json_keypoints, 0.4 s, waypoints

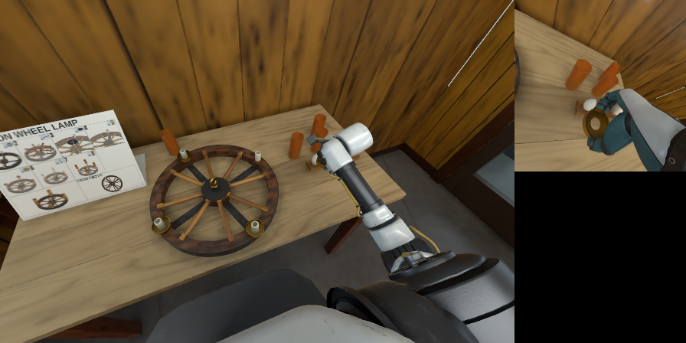R 464 -438 928, 0 0 -100, 90 -44 0, 53, tips 15 12 124, 25 80 125, 6 80 125, -10 43 56, -22 42 51. Base. Camera 66 -31 1503, 58 -21 -78, -34 -94 0
{"arm": {"points": [464.0, -438.8, 1048.2, 431.0, -422.5, 928.2, 496.8, -454.4, 928.1], "thumb": [14.6, 11.8, 124.1], "index": [24.7, 79.6, 125.1], "middle": [6.4, 80.2, 124.9], "ring": [-10.4, 43.2, 55.6], "little": [-22.0, 41.6, 50.9]}, "base": [0.0, 0.0, 0.000]}

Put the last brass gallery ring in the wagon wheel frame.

{"arm": {"points": [549.0, -314.8, 1046.8, 522.5, -301.6, 926.9, 574.8, -326.9, 926.7], "thumb": [15.2, 27.0, 122.2], "index": [23.2, 71.6, 124.2], "middle": [6.1, 73.3, 124.0], "ring": [-10.2, 42.8, 55.7], "little": [-21.4, 41.1, 51.4]}}
